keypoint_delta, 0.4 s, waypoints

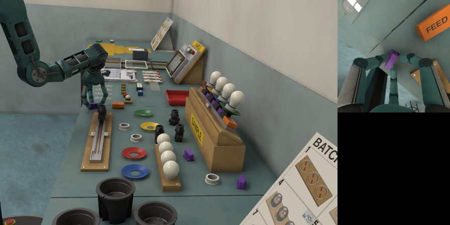R -296 492 1397, 1 100 0, 46 0 -89, 35, tips 0 -26 153, 23 13 153, -23 13 152. Base. Camera 1318, 2 34 94, 100 -7 0

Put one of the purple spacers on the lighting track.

R500500500512500478488500523t500513496i486492495m514492495
